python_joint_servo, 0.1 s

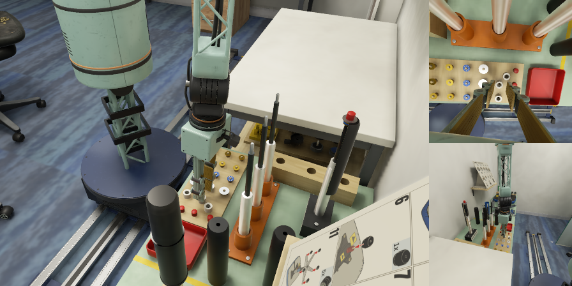R joints 85 70 117 36 -7 -64, 65 -615 71, -7 0 -100, -82 -56 6, 36. Torso joints 218. Base. Camera -213 -1197 799, 36 67 -65, 88 -48 0
arm.servo_j([1.476, 1.213, 2.035, 0.623, -0.121, -1.122])
arm.gripper.move(0.036)
torso.move(0.218)
base.move(0.000, 0.000, 0.000)

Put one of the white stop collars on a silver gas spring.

arm.servo_j([1.496, 1.214, 2.042, 0.351, -0.113, -0.870])
